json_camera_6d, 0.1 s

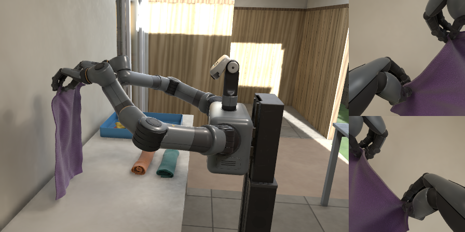R -449 -164 1404, -69 67 28, -72 -58 -38, 0, tips 15 43 121, 24 54 124, 6 54 124, -13 49 121. L -466 -110 1242, -68 67 28, 67 73 -13, 0, tips 16 -41 122, 24 -56 125, 6 -54 124, -13 -50 121. Base. Camera 1605, 3 -95 -30
{"right": {"position": [-0.449, -0.164, 1.404], "rotation": [0.089, 0.467, -0.880, -0.720, -0.580, -0.381], "gripper": 0.000, "thumb": [0.015, 0.043, 0.121], "index": [0.024, 0.054, 0.124], "middle": [0.006, 0.054, 0.124], "ring": [-0.013, 0.049, 0.121]}, "left": {"position": [-0.466, -0.110, 1.242], "rotation": [0.297, -0.096, 0.950, 0.667, 0.733, -0.134], "gripper": 0.000, "thumb": [0.016, -0.041, 0.122], "index": [0.024, -0.056, 0.125], "middle": [0.006, -0.054, 0.124], "ring": [-0.013, -0.050, 0.121]}, "base": [0.000, 0.000, 0.000]}

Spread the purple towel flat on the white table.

{"right": {"position": [-0.450, -0.163, 1.404], "rotation": [0.089, 0.467, -0.880, -0.721, -0.580, -0.380], "gripper": 0.000, "thumb": [0.021, 0.070, 0.107], "index": [0.022, 0.036, 0.115], "middle": [0.006, 0.045, 0.120], "ring": [-0.013, 0.049, 0.121]}, "left": {"position": [-0.467, -0.110, 1.242], "rotation": [0.297, -0.095, 0.950, 0.667, 0.733, -0.135], "gripper": 0.000, "thumb": [0.022, -0.070, 0.107], "index": [0.022, -0.036, 0.116], "middle": [0.006, -0.045, 0.120], "ring": [-0.013, -0.050, 0.121]}, "base": [0.000, 0.000, 0.000]}
